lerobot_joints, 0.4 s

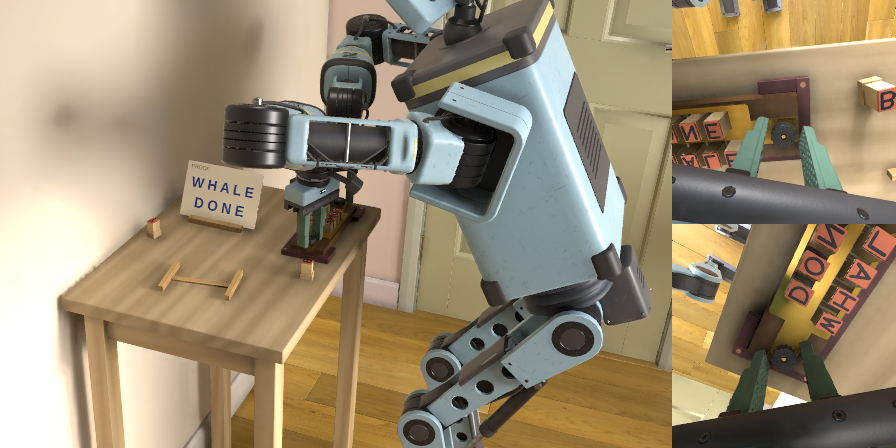R joints 117 20 -100 123 -98 82 155, 349 -38 36, 0 0 -100, 78 62 0, 33. L joints 131 37 -116 134 -97 70 -103, 350 144 36, 1 0 -100, 33 94 0, 33. Torso joints 378. Base. Camera -129 1587 863, 25 -85 -46, -95 -31 5
{"right_j1.pos": 117.4, "right_j2.pos": 20.2, "right_j3.pos": -100.5, "right_j4.pos": 123.2, "right_j5.pos": -97.6, "right_j6.pos": 81.8, "right_j7.pos": 155.2, "right_grip.pos": 30, "left_j1.pos": 131.0, "left_j2.pos": 37.5, "left_j3.pos": -116.3, "left_j4.pos": 134.2, "left_j5.pos": -97.3, "left_j6.pos": 69.8, "left_j7.pos": -103.2, "left_grip.pos": 30, "t1.pos": 377.6, "forward.pos": 0.0, "left.pos": 0.0, "turn_left.pos": 0.0}

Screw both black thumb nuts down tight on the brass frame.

{"right_j1.pos": 117.8, "right_j2.pos": 20.1, "right_j3.pos": -100.9, "right_j4.pos": 123.2, "right_j5.pos": -97.4, "right_j6.pos": 81.5, "right_j7.pos": 137.4, "right_grip.pos": 30, "left_j1.pos": 129.7, "left_j2.pos": 38.1, "left_j3.pos": -114.9, "left_j4.pos": 134.2, "left_j5.pos": -97.8, "left_j6.pos": 70.9, "left_j7.pos": -85.6, "left_grip.pos": 30, "t1.pos": 377.6, "forward.pos": -0.1, "left.pos": 0.0, "turn_left.pos": 0.0}
